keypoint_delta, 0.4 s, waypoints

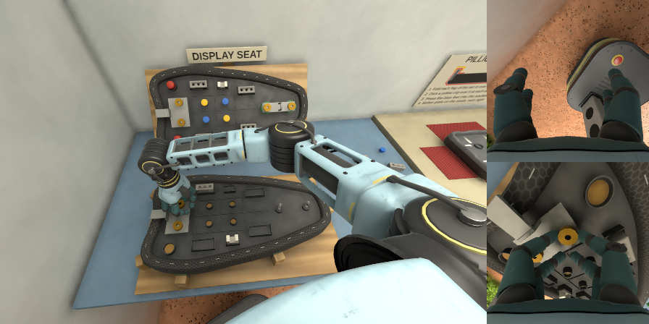R -184 563 292, 7 100 -5, 49 0 87, 24, tips 19 -20 131, 19 20 131, -19 11 130, -19 -11 129. L -284 967 -220, 0 100 0, 54 0 84, 112, tips 19 66 131, 19 -66 131, -19 -66 131, -19 66 131. Base. Head -29 50. Camera 1452, 0 77 64, 100 0 0

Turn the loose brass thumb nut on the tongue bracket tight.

R499500506540500500464500532t500494500i500505500m500510501r500490501 L501500500500499500497499502 B500500500
